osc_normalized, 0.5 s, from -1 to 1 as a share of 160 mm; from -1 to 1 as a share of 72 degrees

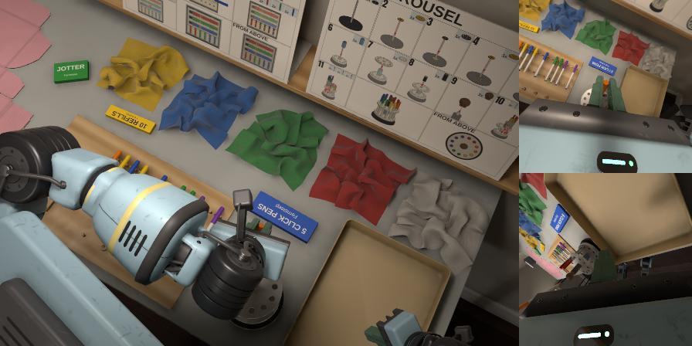R 625 -159 169, -10 51 -86, -11 -86 -50, 0. L 552 74 330, 52 36 -78, 56 -83 0, 10. Base. Camera 380 -150 1163, 25 33 -91, 80 -60 0

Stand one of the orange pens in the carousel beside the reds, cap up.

[0.000, 0.000, 0.000, 0.000, 0.000, 0.000, 0.99, -0.024, -0.281, -0.361, 0.131, -0.191, 0.034, 1.00, 0.000, 0.000, 0.000]
